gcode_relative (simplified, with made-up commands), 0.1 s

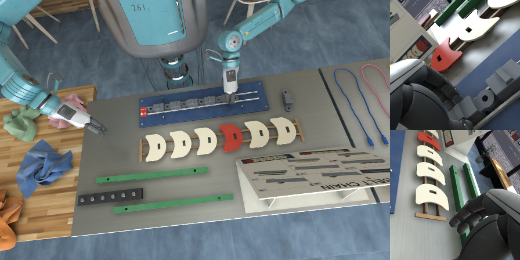R 453 -270 152, 0 0 -100, 58 81 0, 56, tips 15 11 124, 22 82 126, 4 82 125. L 339 235 38, 0 0 -100, -100 -1 0, 23, tips 15 -28 124, 21 -65 125, 5 -66 125. Base. Camera 755 119 736, -38 -5 -93, 11 99 -10

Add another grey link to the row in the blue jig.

T2 G91 G1 X0.0 Y0.0 Z0.0 A0.0 B0.0 C0.0 S23.9
T2 M100 (thumb) 0.0 2.3 0.0
T2 M100 (index) 0.0 -1.1 -1.0
T2 M100 (middle) 0.0 -2.1 0.0
